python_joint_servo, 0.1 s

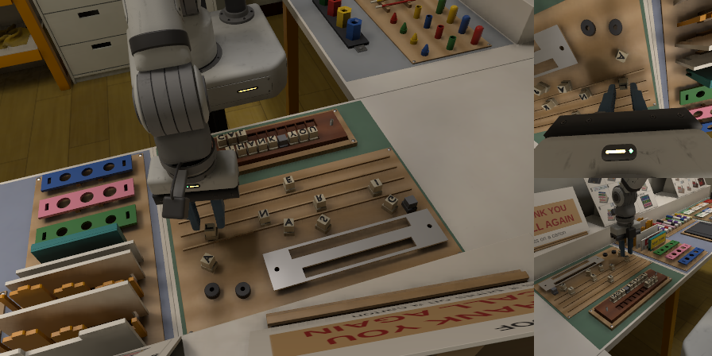R joints 4 27 112 0 41 8, 544 -31 847, 0 0 -100, -21 -98 0, 26. Torso joints 415. Camera 921 -12 1349, -64 13 -75, 27 96 -6
arm.servo_j([0.065, 0.467, 1.961, 0.001, 0.712, 0.143])
arm.gripper.move(0.026)
torso.move(0.415)

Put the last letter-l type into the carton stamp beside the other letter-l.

arm.servo_j([0.065, 0.492, 1.972, 0.002, 0.677, 0.143])
